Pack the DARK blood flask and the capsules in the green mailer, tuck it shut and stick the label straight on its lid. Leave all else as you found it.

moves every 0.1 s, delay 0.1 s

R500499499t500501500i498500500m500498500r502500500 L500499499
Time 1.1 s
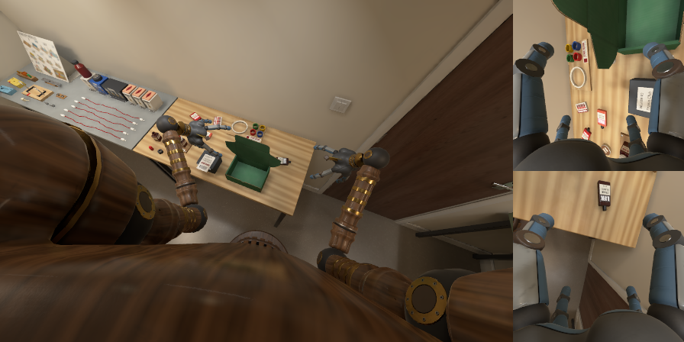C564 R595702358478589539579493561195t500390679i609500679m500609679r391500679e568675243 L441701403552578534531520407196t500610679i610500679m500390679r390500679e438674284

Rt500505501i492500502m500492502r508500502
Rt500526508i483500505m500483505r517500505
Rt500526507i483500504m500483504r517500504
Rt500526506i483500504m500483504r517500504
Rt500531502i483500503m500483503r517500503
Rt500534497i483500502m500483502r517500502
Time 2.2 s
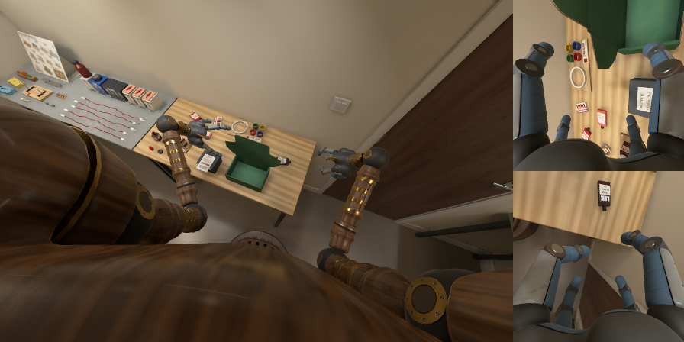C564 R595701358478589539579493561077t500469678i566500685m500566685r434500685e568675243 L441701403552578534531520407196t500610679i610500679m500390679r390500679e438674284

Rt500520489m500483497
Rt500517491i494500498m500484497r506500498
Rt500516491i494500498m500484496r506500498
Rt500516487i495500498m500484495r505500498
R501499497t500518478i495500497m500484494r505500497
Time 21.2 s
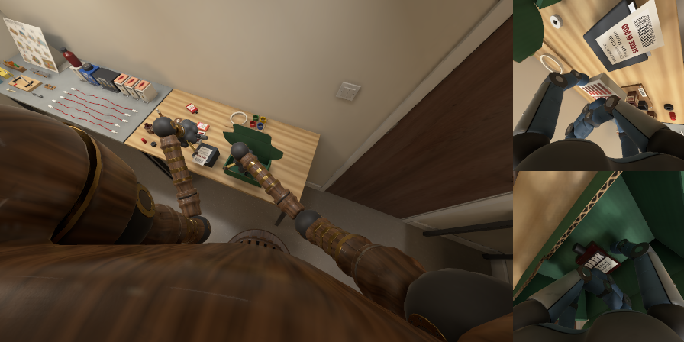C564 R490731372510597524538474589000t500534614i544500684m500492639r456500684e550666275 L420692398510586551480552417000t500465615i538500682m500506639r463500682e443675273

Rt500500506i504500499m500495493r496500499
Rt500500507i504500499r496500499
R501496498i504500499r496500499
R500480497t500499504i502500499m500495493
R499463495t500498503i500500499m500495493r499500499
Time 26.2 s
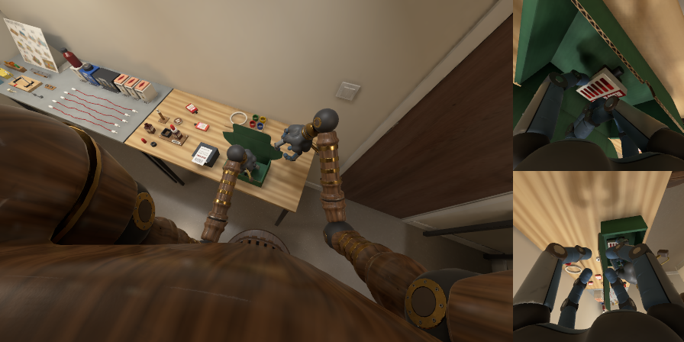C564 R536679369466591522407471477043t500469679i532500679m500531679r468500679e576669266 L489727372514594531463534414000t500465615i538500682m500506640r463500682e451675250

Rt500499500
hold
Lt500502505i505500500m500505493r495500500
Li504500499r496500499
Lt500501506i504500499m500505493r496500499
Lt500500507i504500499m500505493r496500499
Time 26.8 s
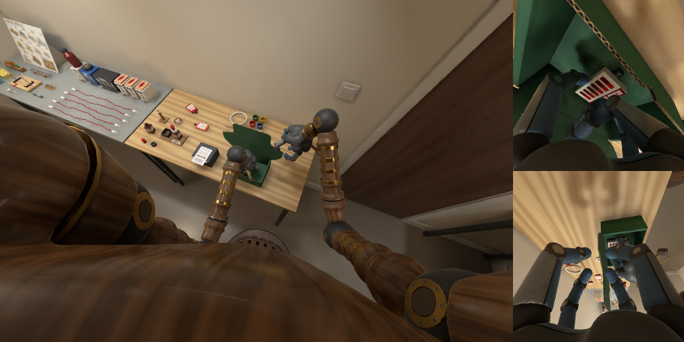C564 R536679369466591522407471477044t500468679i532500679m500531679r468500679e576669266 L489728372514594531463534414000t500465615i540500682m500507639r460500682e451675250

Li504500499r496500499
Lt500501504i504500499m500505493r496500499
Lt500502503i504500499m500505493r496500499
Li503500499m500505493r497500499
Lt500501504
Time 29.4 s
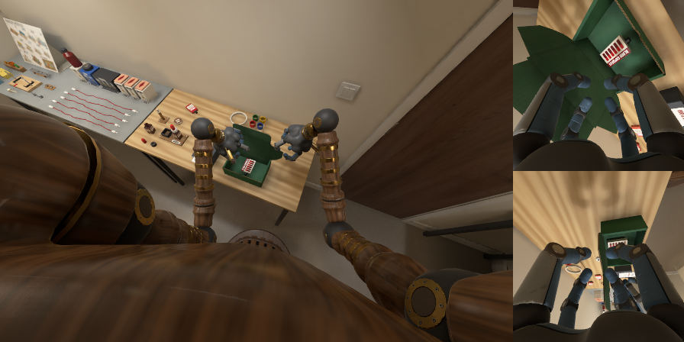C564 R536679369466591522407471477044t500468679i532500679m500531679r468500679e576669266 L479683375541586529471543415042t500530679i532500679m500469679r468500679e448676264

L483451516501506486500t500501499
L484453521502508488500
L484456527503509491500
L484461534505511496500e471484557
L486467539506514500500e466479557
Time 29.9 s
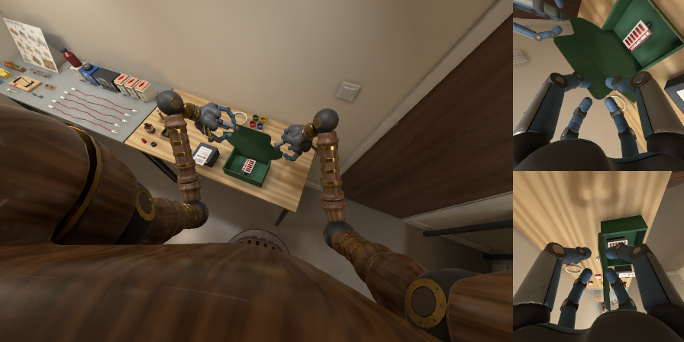C564 R536679369466591522407471477044t500468679i532500679m500531679r468500679e576669266 L471657387562575525469552420045t500532679i532500679m500468679r468500679e439673287

L487475541506515503500e465476554
L489482541507515506500e470474550
L491488538507515508500e473474543
R501499498 L494492534507515508500e471472537
L495495530507515508500e468471531
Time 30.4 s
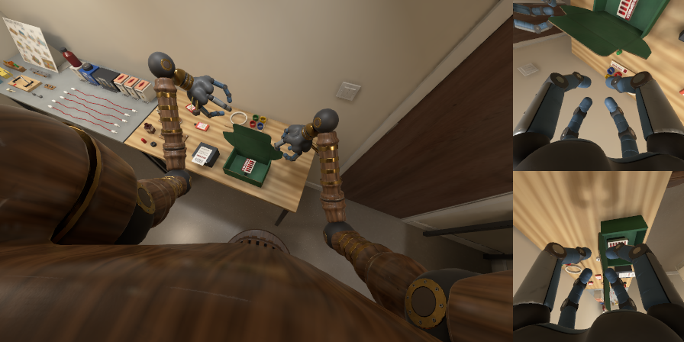C564 R536679369466591522407471477044t500468679i532500679m500531679r468500679e576669265 L465647409561578515443556439045t500532679i532500679m500468679r468500679e422660315

L494498528507515509500e466470527
L495502525507515508500e467469524
L496504522506516508500e469468522
L497505519506516508500e471468520
L497506516506516507500e473468518
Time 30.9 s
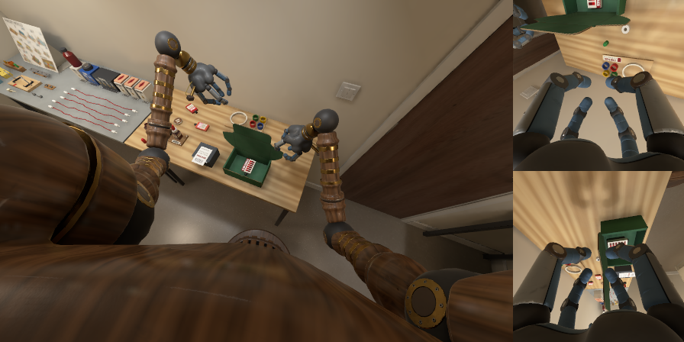C564 R536679369466591522407471477044t500468679i532500679m500531679r468500679e576669265 L461648423552585507421551467045t500532679i532500679m500468679r468500679e405643330

L498508512506516506500e479472515
L498510509506517505500e489479512
L498511504506517504500
L498512500505517504500
L499513496505517503500
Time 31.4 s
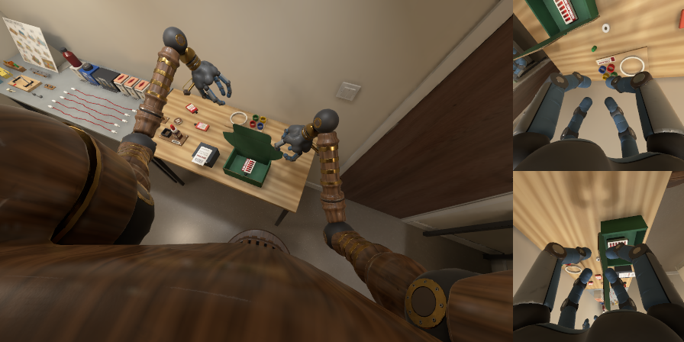C564 R536679369466591522407471477044t500468679i532500679m500531679r468500679e576669265 L459654429544590501410544499045t500532679i532500679m500468679r468500679e395631337

L499514493506518502500
L499515489506518502500
L499515486506517501500
L499515483506517501500
L499516481506518500500
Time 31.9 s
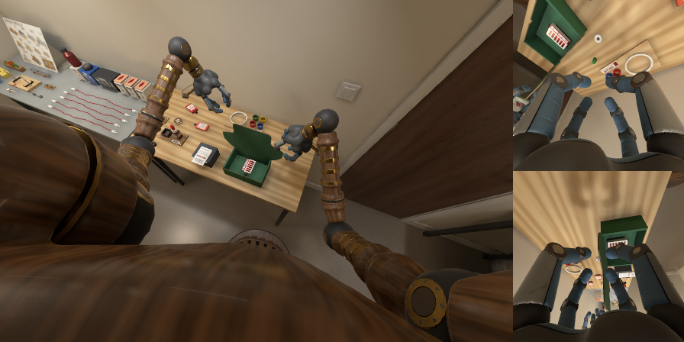C564 R536679369466591522407471477044t500468679i532500679m500531679r468500679e576669265 L458663424541591496415540534045t500532679i532500679m500468679r468500679e394632335

L499517479506518500500
L500516478506517499500e488503487
L500516477506517499500e482498487
L498516476506518499500e487503485
L498515474506518499500e493509484
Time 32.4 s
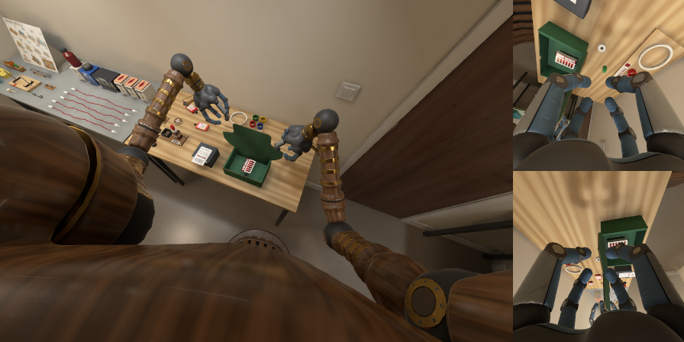C564 R536679369466591522407471477044t500468679i532500679m500531679r468500679e576669265 L457673413540592493432534564045t500532679i532500679m500468679r468500679e388636326

L499514476506517499500
L498510481505515499500
L498506487503513499500
L499502493
L500500497500502500500
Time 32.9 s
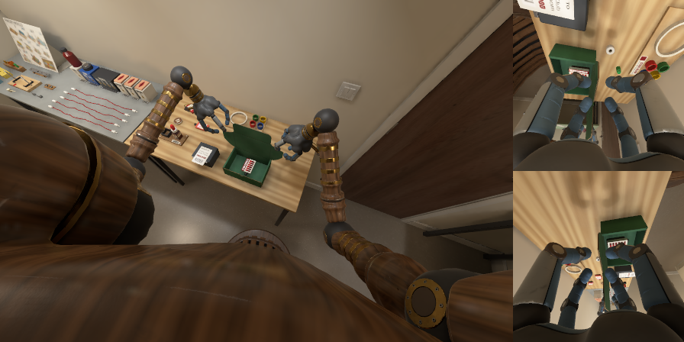C564 R536678369466591522407471477044t500468679i532500679m500531679r468500679e576669266 L455679404540591491453529584045t500532679i532500679m500468679r468500679e385640318

hold
hold
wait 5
L502499498
R502499499
R503499499 L503498499 B499502500
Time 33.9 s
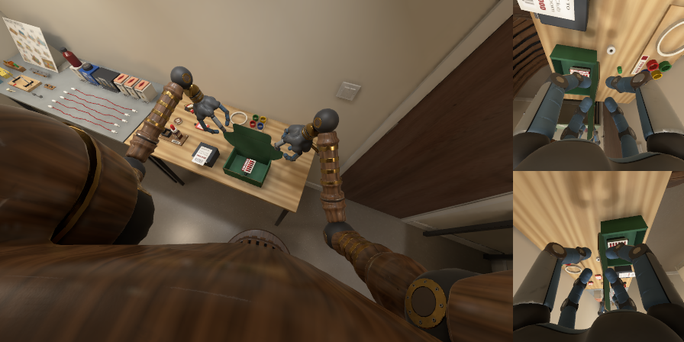C564 R536678369466591522407471477044t500468679i532500679m500531679r468500679e576669266 L456679403540591490454529584045t500532679i532500679m500468679r468500679e385640318

R504500499 L504498500 B498503500
R503500500 L504499500 B498503500
R504499500 L504499500 B497503500
R506499500 L506499501 B497505500
R507499500 L507499501 B496506500
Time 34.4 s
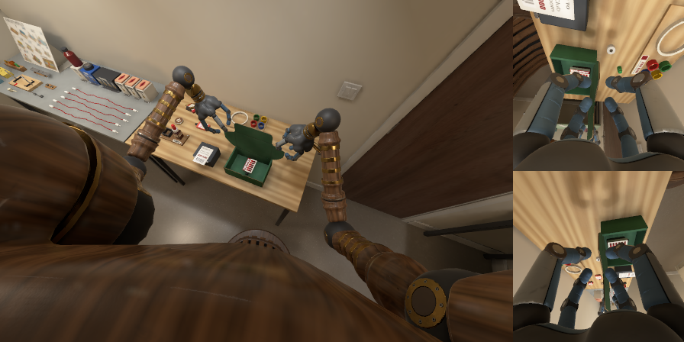C564 R538679370466591522407471477044t500468679i532500679m500531679r468500679e577669266 L457678404539591490454529584045t500532679i532500679m500468679r468500679e386640319

R507499501 L507499501 B496506500
R508499502 L508499501 B495506500
R509499501 L509498501 B495507500
R510500502 L510499501 B494508500
R511500502 L511499502 B494509500
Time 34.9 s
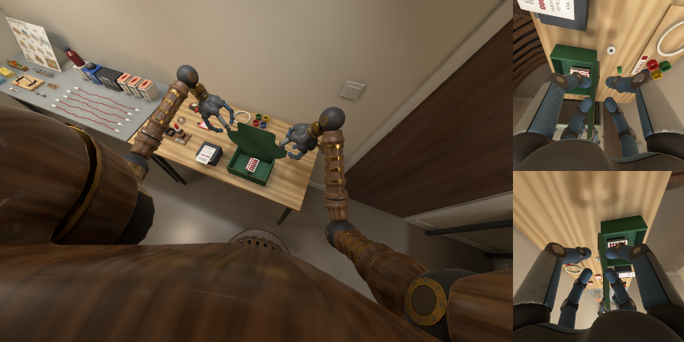C564 R542678371466591522407471477044t500468679i532500679m500531679r468500679e579668267 L461678405539591490454529584045t500532679i532500679m500468679r468500679e388640321

R512499502 L511499502 B494509500
R512499503 L511498503 B493509500
R513499504 L513499503 B493510500
R514499503 L514499503 B492511500
R514499502 L513499503 B492511500
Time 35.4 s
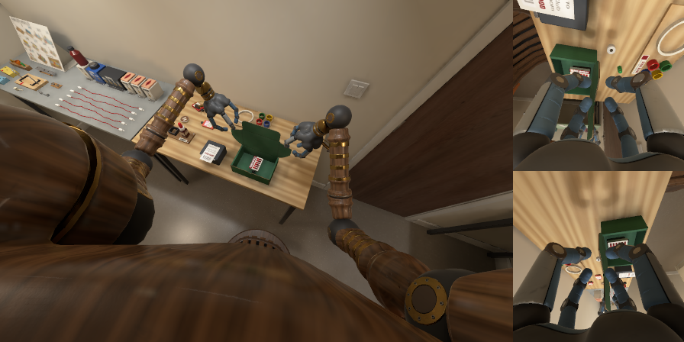C564 R549678373466591522407471477044t500468679i532500679m500531679r468500679e581667268 L468679407539591490454529584045t500532679i532500679m500468679r468500679e391639325

R513499503 L514499503 B492512500
R514499503 L515498503 B492512500
R515500504 L515499504 B491513500
R516499504 L515499504 B491513500
R516499504 L516499504 B491513500
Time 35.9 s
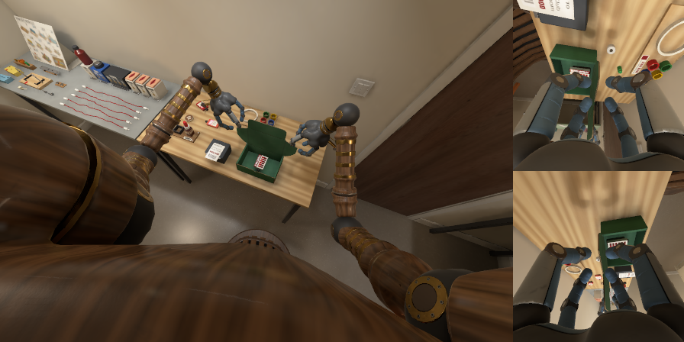C564 R556679376466591522407471477044t500468679i532500679m500531679r468500679e584666269 L475679410539591490454529584045t500532679i532500679m500468679r468500679e395638329

R516499504 L516499504 B490513500
R517499504 L517499504e508494511 B490514500
R517499504 L517498503 B490514500
R516499504 L516498504 B490514500
R517500504 L517499505 B490514500
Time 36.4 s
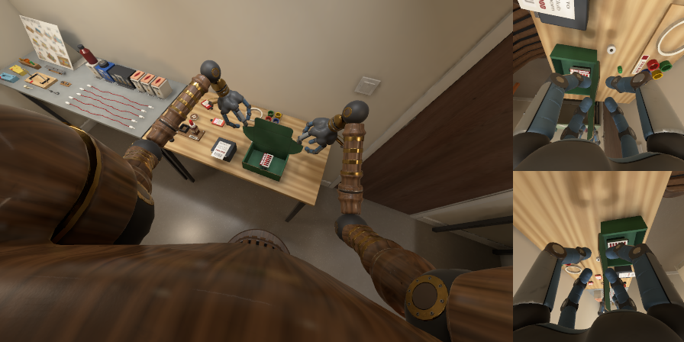C564 R565679379466591522407471477044t500468679i532500679m500531679r468500679e587665271 L484679413539591490454529584045t500532679i532500679m500468679r468500679e399636335

R517500504 L517499505 B490514500
R517499505 L517499504 B490514500
R517499505 L517499503 B490514500
R517499504 L517499503 B491514500
R516499503 L517499504 B491514500
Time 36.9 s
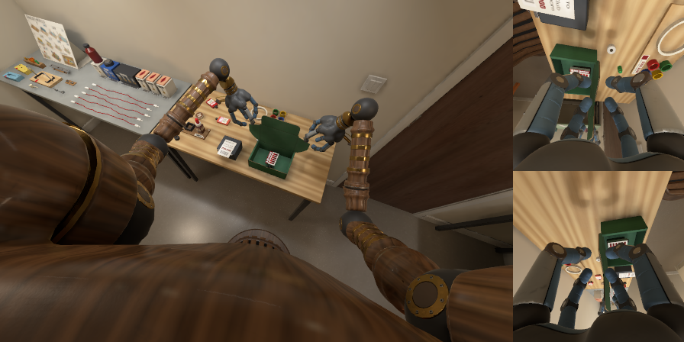C564 R574679382466591522407471477044t500468679i532500679m500531679r468500679e591663273 L493679416539591490454529584045t500532679i532500679m500468679r468500679e405634339

R516499504 L516499505 B490514500
R516499505 L516499504 B490514500
R517499504 L515498504 B490513500
R516499503 L515498504 B491513500
R516499503 L515499504 B491513500
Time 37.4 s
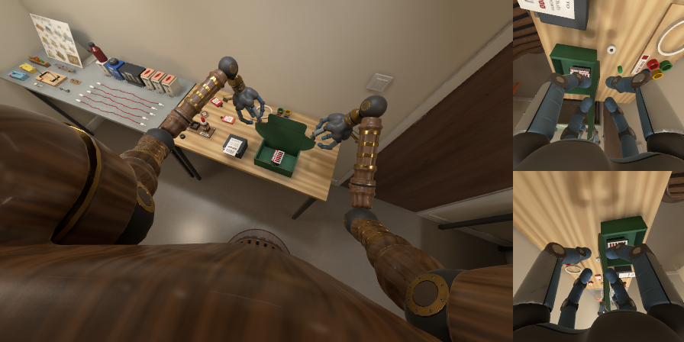C564 R582679384466591522407471477044t500468679i532500679m500531679r468500679e595661276 L501679419539591490454529584045t500532679i532500679m500468679r468500679e411632344

R515499504 L515499503 B491512500
R514499504 L514499503 B491512500
R513499503 L514499503 B492512500
R512499503 L513499503 B493511500
R512499503 L512499503e509493509 B493510500
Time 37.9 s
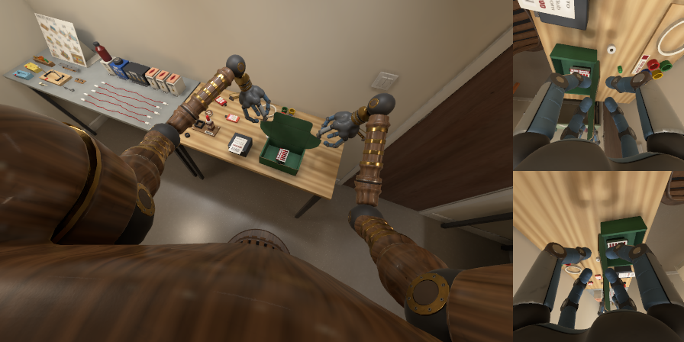C564 R590679387466591522407471477044t500468679i532500679m500531679r468500679e598658278 L509679421539591490454529584045t500532679i532500679m500468679r468500679e416630348

R513500503 L512499503 B493510500
R512500503 L512498502 B493510500
R511499502 L511499502 B493509500
R510498502 L509499502 B494509500
R509498502 L509499501 B494508500
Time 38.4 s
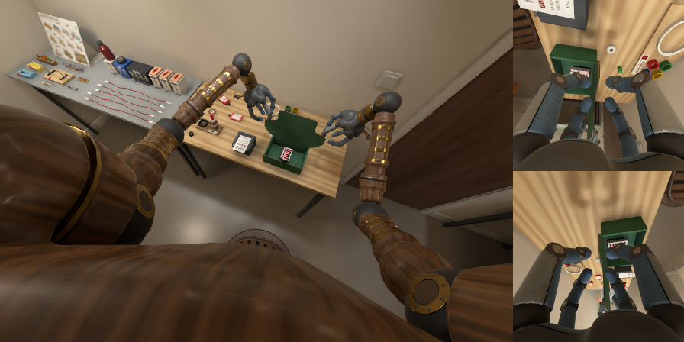C564 R596679389466591522407471477044t500468679i532500679m500531679r468500679e601656279 L515679423539591490454529584045t500532679i532500679m500468679r468500679e420628351

R508499502 L508499502 B495507500
R507500501 L507499502 B496506500
R507500501 L507498501 B496506500
R506499501 L506499501 B496505500
R504499500 L505499500 B497504500
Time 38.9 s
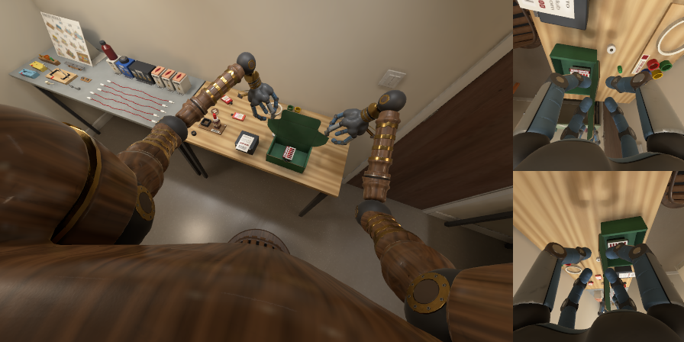C564 R600679390466591522407471477044t500468679i532500679m500531679r468500679e603654280 L519678425539591490454529584045t500532679i532500679m500468679r468500679e423626353

R503499500 L504499499 B498504500
R503499500 L503499500 B498503500
R502499500 L502499500 B498502500
R501499499 L502499499
R501499498
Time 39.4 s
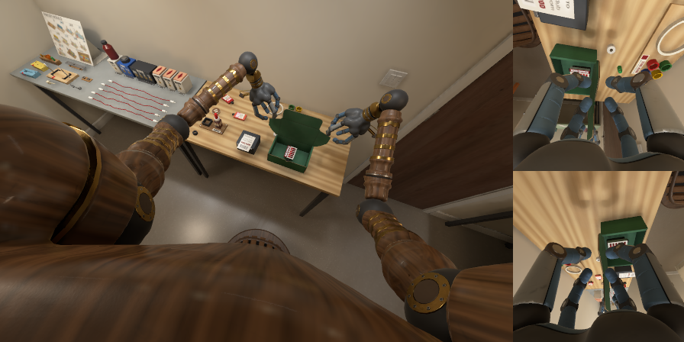C564 R602679391466591522407471477044t500468679i532500679m500531679r468500679e603654281 L521678426539591490454529584045t500532679i532500679m500468679r468500679e425626353

hold
hold
hold
R495507500t500502500i498500500m500499500r501500500 L502507498t500499500i497500500m500502500r503500500
R492515502t500505500i495500500m500496500r505500500 L505515497t500495500i494500500m500505500r506500500
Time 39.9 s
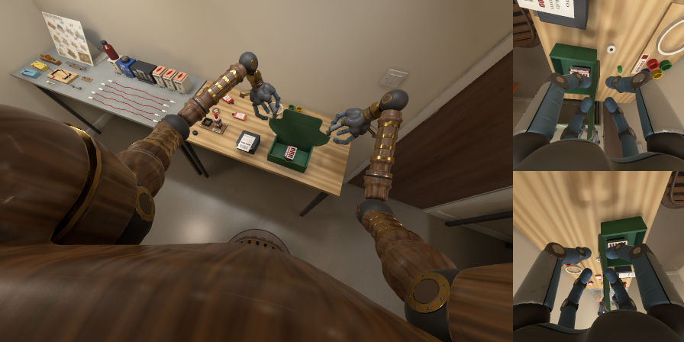C564 R602679391466591523407471477044t500468679i532500679m500531679r468500679e603654281 L521679426539591490454529584045t500532679i532500679m500468679r468500679e425626353

R491517503 L506517497m500505500
R493514503t500505500i495500500m500495500r505500500 L504514498t500495500i494500499m500505500r506500499
R494512501t500505500i495500500m500495500r505500500 L504511498t500495500i494500499m500506500r506500499
R495509501t500505500i495500500m500495500r505500500 L503509498t500495500i494500500m500505500r506500500
R495507500t500505500i494500500m500495500r505500500 L503508498t500495500i495500500m500506500r505500500
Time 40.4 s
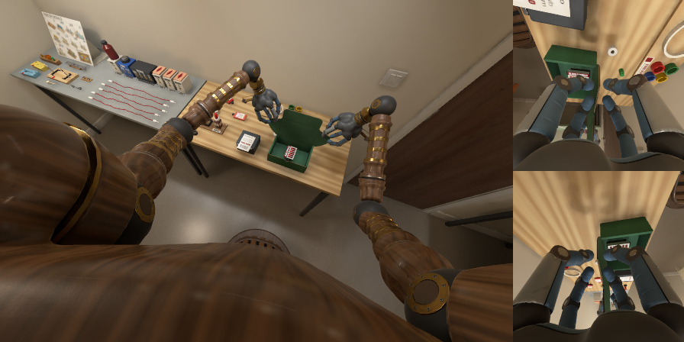C564 R598687393466591522407471477031t500475679i526500679m500526679r474500679e601655280 L524687425539591490454529584031t500525679i524500679m500475679r476500679e428628352

R496506500t500505500i494500500m500495500r505500500 L502506498t500495500i495500500m500506500r505500500
R497505500t500505500i494500500m500495500r505500500 L502505498t500495500i494500500m500506500r506500500
R498503500t500505500i494500500m500495500r505500500 L501503498t500495500i495500500m500506499r505500500
Rt500505500i494500500m500495500r506500500 Lt500495500i494500500m500502499r506500500
R499500499t500505500i494500500m500495500r506500500 L500500499t500495500i494500499r506500499
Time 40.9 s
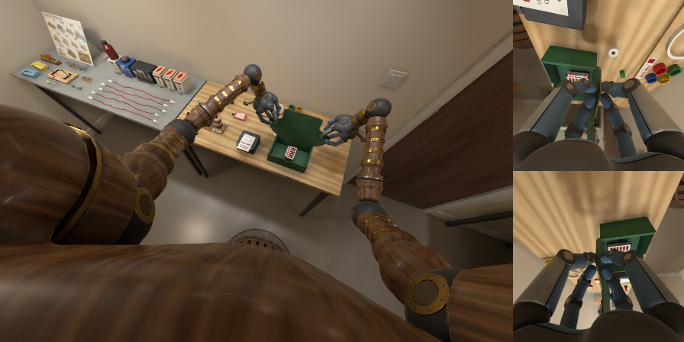C564 R596690394466591522407471477017t500483679i518500680m501519679r481500679e599656280 L525690424539591490454529584016t500518679i517500679m500482679r484500679e429630352

Rt500501500i494500500m499494500r506500500 Lt500501500i494500500r506500500
Rt500499499i493500499m499500499r506500499 L499499499t500502500i494500500r506500500
Rt500499499i498500499r506500499 Li500500499r503500500
Lt500493497i495501496m500505497r505500496
Rt500505498i492500496m499492497r506500497 Lt500489495i489501492m500511494r511500492
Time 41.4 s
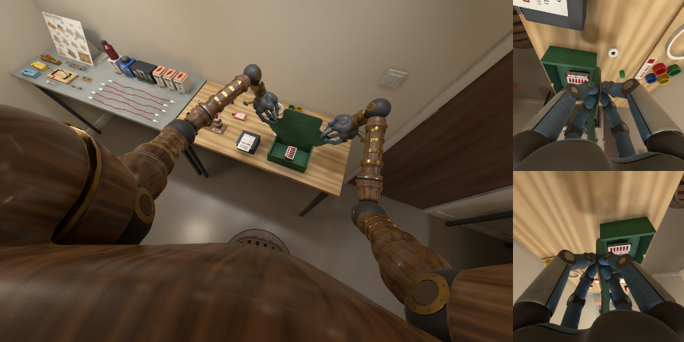C564 R596690394466591522407471477014t500483679i513500680m501517679r488500680e599656280 L525690425539591490454529584017t500518679i513499680m500482679r488500680e429630352

Rt500509496i486500492m499485494r510500493 L498499499t500487494i484501491m500515492r515500490
Rt500511495i482499490m500482492r514500491 Lt500490495i484501491m499513493
Rt500510495r514501491 Lt500492496m498512494
Rm499486492r514501491 Li486502492m498511494
hold
L500499499
Le511506497
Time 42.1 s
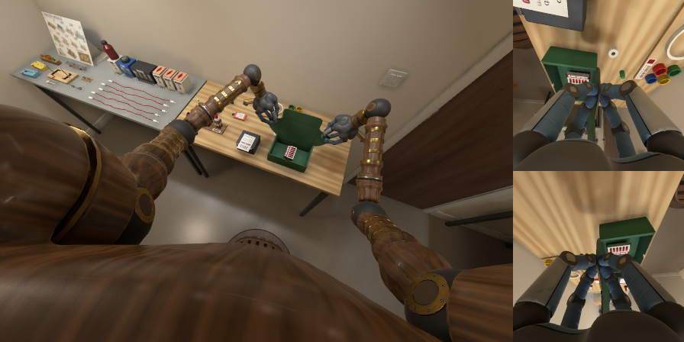C564 R596690394466591522407471477007t500486678i511501679m501513678r489500678e599656280 L525690425539591490454529584008t500513678i511498678m501485677r490500678e429630351

Le516512493
Le518513493
Le518511493
Le518510494
Lt500492495i486503491m497511494e517509494
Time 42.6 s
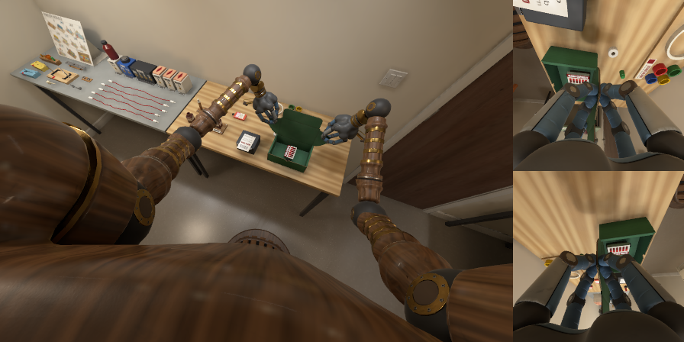C564 R596690394466591522407471477007t500486678i511501679m501513678r489500678e599656280 L525690425540591490454529584008t500513678i511498678m501485677r490500678e435636347

Ri484497490m498487492 Le518508495
Le518507495
Le518506495
R500498498500501500500 Le515505495
R499498496500505500500 L498499497500495500500
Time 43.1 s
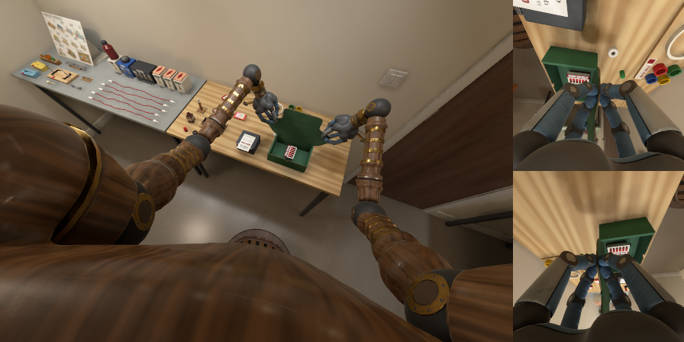C564 R596690394466591522407471477007t500486678i511500679m501513678r489500678e599656280 L525690425540591490454529584008t500513678i511498678m501485677r490500678e443642343

R497499495500509500500 L497499494500490500500
R495499493501514500500 L497498492501486500500
R495498491501517500500 L497498490501484500500
R494499491500518500500m497487493r514502491 L498499489500483500500m496510495r513499492
R493499492500518500500 L499499490500482500500
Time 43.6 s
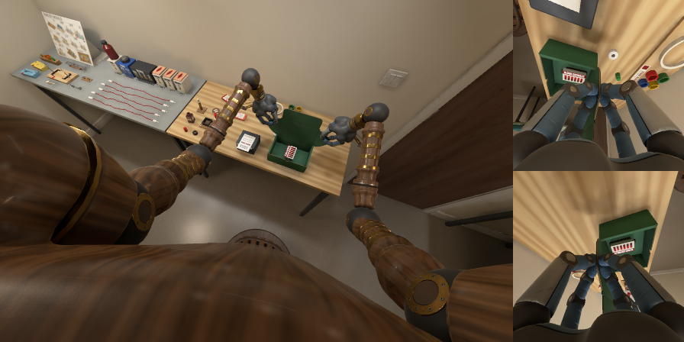C564 R595690391471591529404471495007t500486678i511500679m502513678r489500678e594661274 L524690422541591499439528574008t500513678i511499678m501485677r490500678e443649335

R493500493500518500500 L500500490500482500500
R492500493500518500500 L501500489499482500500t500491495m494510494
R491499494500518500500 L502500489499482500500
R491499495500518500500 L503499489500482500500
R490500495500518500500i484496491r513503492 L504499490500482500500
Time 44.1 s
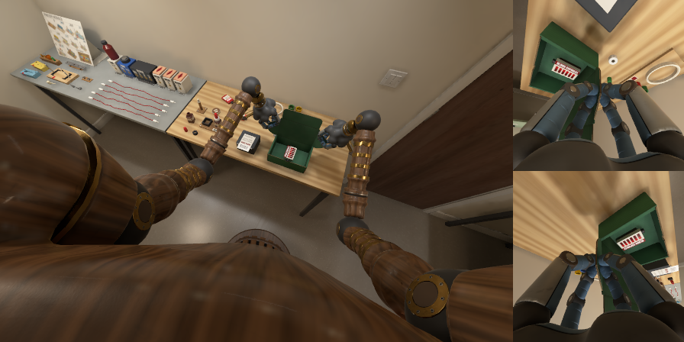C564 R592690389482591537408471527007t500486678i511500679m502513678r490500678e586666267 L524690418539591512418529549008t500513678i511499678m501486677r490500678e443657325

R490499496500518500500 L505500490500482500500
R489499497500518500500m496488494 L506500490500482500500
R489499498500518500500 L506499490500482500500i485503491m495509495r512499493
R489500498500518500500 L507499490500482500500
R488499498500518500500 L507499491500482500500
